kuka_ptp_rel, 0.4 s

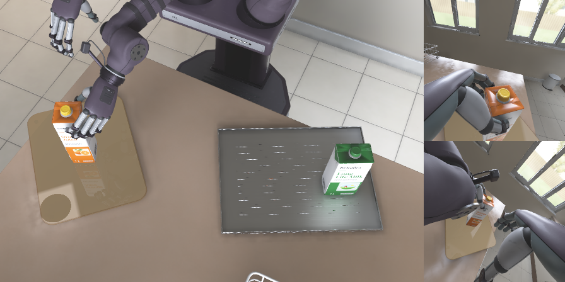R joints -22 10 -3 97 -38 47 32, 624 -189 282, 0 0 -100, 100 0 0, 114, tips 15 -24 137, 21 109 141, 4 109 141, -13 110 136, -28 111 118. L joints -44 58 -33 60 0 21 69, 826 -107 205, 31 -61 -73, -89 -45 -1, 61, tips 16 -4 140, 21 -80 141, 4 -81 141, -13 -76 136, -27 -76 121. Torso joints 507. Camera 1344 527 1316, -47 -21 -86, -43 90 1

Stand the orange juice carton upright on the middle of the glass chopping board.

L: PTP_REL {A1 -0.10, A2 -0.87, A3 0.01, A4 0.65, A5 0.01, A6 0.13, A7 -0.42}
L: GRIP(73.6)
L: SET_thumb({thumb_x -1.6, thumb_y 33.8, thumb_z 3.2})
L: SET_index({index_x 0.7, index_y -23.4, index_z 2.8})
L: SET_middle({middle_x 0.2, middle_y -16.8, middle_z 2.1})
L: SET_ring({ring_x -0.4, ring_y -12.4, ring_z 0.8})
L: SET_little({little_x 0.0, little_y -10.8, little_z 0.0})
